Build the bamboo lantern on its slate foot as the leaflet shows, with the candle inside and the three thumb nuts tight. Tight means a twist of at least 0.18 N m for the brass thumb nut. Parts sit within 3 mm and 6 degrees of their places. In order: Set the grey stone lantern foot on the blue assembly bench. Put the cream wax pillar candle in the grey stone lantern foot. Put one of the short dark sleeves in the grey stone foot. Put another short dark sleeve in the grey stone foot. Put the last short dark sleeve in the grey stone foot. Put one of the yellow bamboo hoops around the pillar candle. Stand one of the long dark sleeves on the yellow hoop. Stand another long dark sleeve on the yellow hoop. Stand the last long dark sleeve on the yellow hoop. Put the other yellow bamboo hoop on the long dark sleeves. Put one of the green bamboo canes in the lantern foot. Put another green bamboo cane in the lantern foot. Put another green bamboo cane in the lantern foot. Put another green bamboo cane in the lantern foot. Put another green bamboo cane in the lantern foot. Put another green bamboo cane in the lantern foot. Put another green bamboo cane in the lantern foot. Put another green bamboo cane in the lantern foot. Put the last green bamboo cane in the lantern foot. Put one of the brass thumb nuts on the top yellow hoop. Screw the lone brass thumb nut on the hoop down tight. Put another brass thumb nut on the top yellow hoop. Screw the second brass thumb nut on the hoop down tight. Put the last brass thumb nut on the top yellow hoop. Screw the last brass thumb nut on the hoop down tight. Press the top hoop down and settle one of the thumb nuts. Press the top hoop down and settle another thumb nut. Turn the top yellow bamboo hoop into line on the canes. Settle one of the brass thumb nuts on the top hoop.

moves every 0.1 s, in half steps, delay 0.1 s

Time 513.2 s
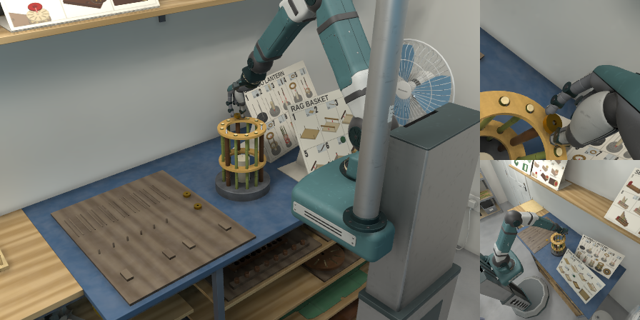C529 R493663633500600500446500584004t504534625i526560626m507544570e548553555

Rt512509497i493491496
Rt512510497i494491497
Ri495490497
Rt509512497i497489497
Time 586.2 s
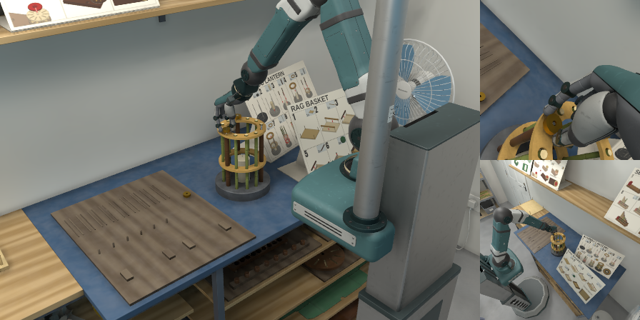C529 R485664606500600500433500574002t500535624i529558626m507545569e548547542

Rt510506499i495492497
Rt510507498i494492496
Rt511507498i494492496
Rt512508497i494491496
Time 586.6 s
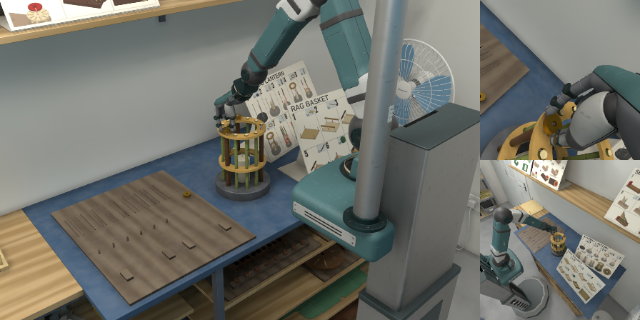C529 R485664606500600500433500574005t503532624i526559626m507545569e548547542

Rt512509497i494491496
Rt512510497i495490496
hold
Rt503499500i497500500
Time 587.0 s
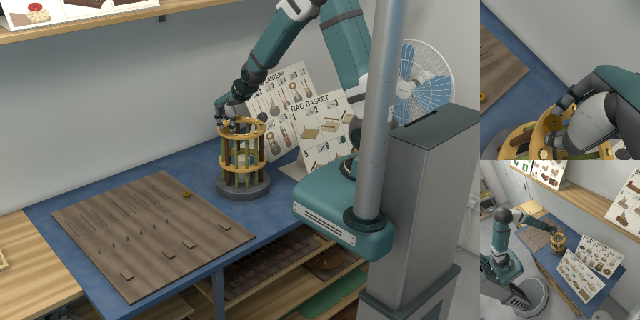C529 R485664606500600500433500574010t511529624i518563626m507545569e548547542

Rt502497500i499503500
Rt501495500i500504500
Rt498497500i503503500
Rt491500500i508500500
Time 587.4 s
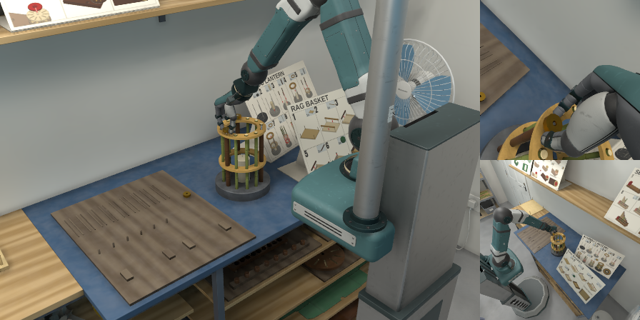C529 R485664606500600500433500574015t514526624i515566626m507545569e548547542

Rt486504500i513496500
Rt486508500i513493500
Rt492508499i507492499
Rt501510499i500491498
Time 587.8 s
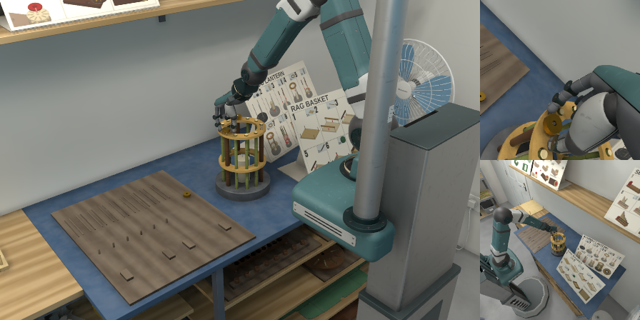C529 R485664606500600500433500574012t501527624i528564626m507545569e548547542

Rt508512499i494488497
Rt510511499i493488497
Rt510506500i494492498
Rt510506499
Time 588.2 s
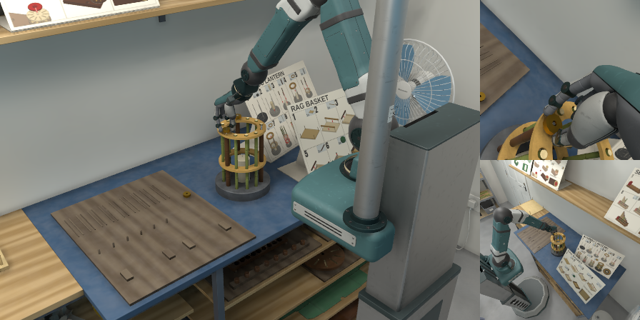C529 R485663606500600500433500574002t501534624i528557625m507545569e548547542

Rt511506499i495492497
Rt511507498i494492496
Rt512508498i494492496
Rt512509497i494491496
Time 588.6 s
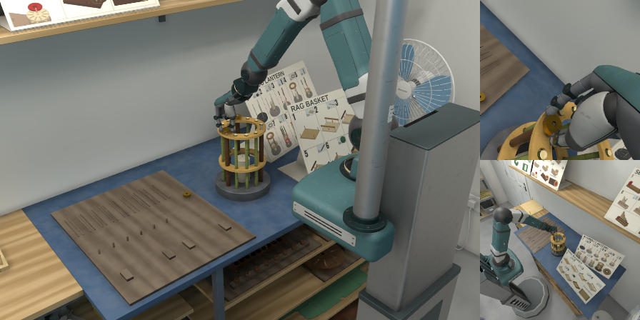C529 R485663606500600500433500574006t504532624i525560626m507545569e548547542

Rt512510497i495490496
Ri496489496
Rt509512497
Rt502498500i497502500
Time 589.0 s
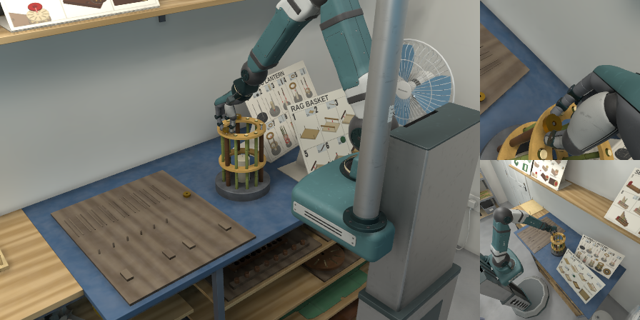C529 R485664606500600500433500574011t512528624i518563626m507545569e548547542

Rt501495500i499505500
Rt499495500i501504500
Rt494498500i506502500
Rt488503500i511497500
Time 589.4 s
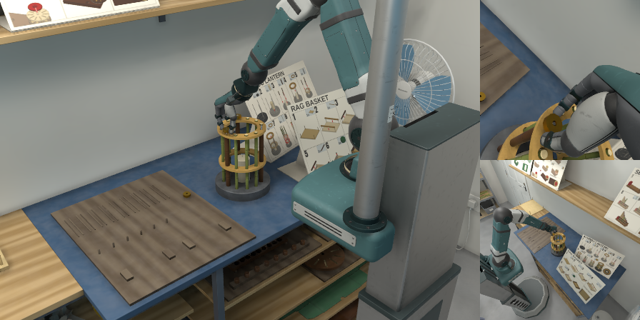C529 R485664606500600500433500574016t514525624i516567626m507545569e548547542

Rt486507500i514493500
Rt490508499i510492499
Rt498509499i503492499
Rt505511499i496490498
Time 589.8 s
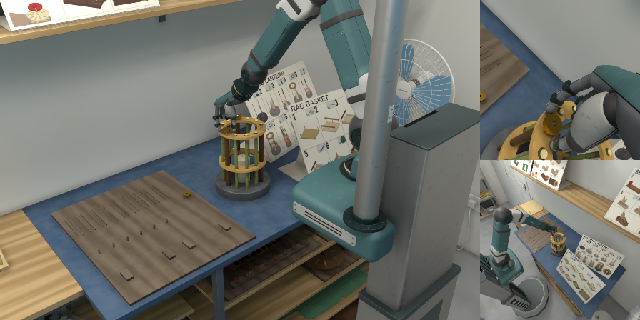C529 R485664606500600500433500574009t500529624i530562626m507545569e548547542

Rt509512499i493488497
Rt510507500i494491498
hold
R500502500t510506499i495492497
